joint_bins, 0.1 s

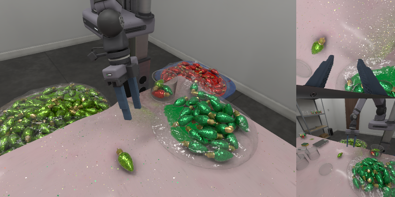R joints -64 42 102 28 21 101, 240 481 117, -3 34 -94, -88 -45 -14, 60. Torso joints 803. Camera 485 831 535, -51 -57 -65, -78 62 6

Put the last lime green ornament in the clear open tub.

136 138 115 146 131 124 120 128
